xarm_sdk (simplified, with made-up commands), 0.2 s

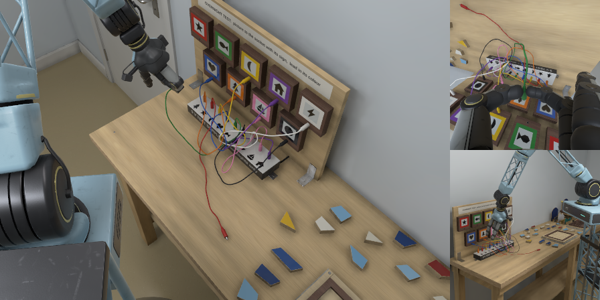R 620 -224 260, -5 -41 -91, 78 55 -29, 4, tips 0 -15 158, 30 107 171, 0 12 161, -30 95 176. Base. Camera -302 -284 1156, 60 -6 -80, -10 -99 0
arm.set_servo_cartesian([620.0, -223.7, 259.9, -162.1, 17.3, 130.5])
arm.set_gripper_position(21)
arm.move_thumb(0.0, -15.4, 158.1)
arm.move_index(30.3, 107.4, 170.7)
arm.move_middle(0.0, 11.6, 161.0)
arm.move_ring(-30.3, 94.7, 176.1)
base.move(0.0, 0.0, 0.0)

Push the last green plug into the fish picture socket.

arm.set_servo_cartesian([657.7, -261.4, 255.1, -161.8, 17.1, 132.2])
arm.set_gripper_position(2)
arm.move_thumb(0.0, 4.3, 144.0)
arm.move_index(30.3, 107.6, 170.7)
arm.move_middle(0.0, -19.6, 136.9)
arm.move_ring(-30.3, 94.3, 176.6)
